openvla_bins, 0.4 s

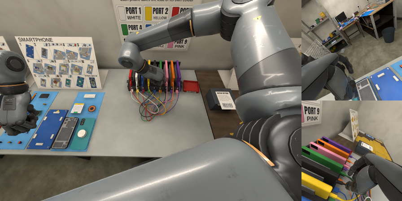R 27 -104 607, 2 36 93, 100 7 -5, 16, tips 17 31 124, 25 63 124, 6 63 124, -13 40 67. L -450 88 425, -9 56 82, -8 -83 55, 8, tips 18 -29 108, 25 -63 109, 6 -44 75, -13 -40 66. Base. Head -17 56. Camera 579, 0 -55 -83

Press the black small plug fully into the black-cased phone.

125 128 139 128 128 127 41 128 128 128 128 128 128 128 128 128 128 128 128 128 128 128 128 128 128 21 128 128 128 128 128 128 128 128 128 128 128 128 128 128 128 128 128
